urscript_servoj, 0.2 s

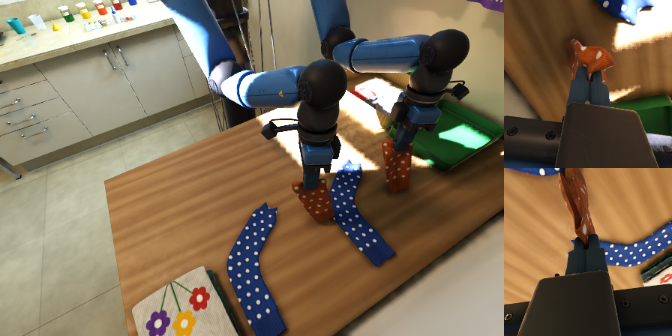R joints -13 36 81 -6 -111 -53, 638 -112 164, 13 -6 -99, 88 -45 14, 4. L joints -4 34 81 3 -109 -112, 636 162 143, 9 -5 -99, -89 45 -11, 5. Torso joints 680. Base. Camera 876 -327 601, -60 21 -77, 43 90 -8
servoj([-0.2204, 0.6285, 1.4195, -0.0965, -1.9369, -0.9206]) # right
rq_move(245) # right
servoj([-0.0777, 0.5917, 1.4169, 0.0482, -1.9088, -1.9468]) # left
rq_move(243) # left
set_torso([0.680])
set_base([0.000, 0.000, 0.0000])

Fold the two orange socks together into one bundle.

servoj([-0.2764, 0.6084, 1.5036, -0.1306, -1.9780, -0.8850]) # right
rq_move(255) # right
servoj([-0.0723, 0.5717, 1.5287, 0.0692, -1.9575, -1.9400]) # left
rq_move(237) # left
set_base([0.000, 0.000, -0.0002])
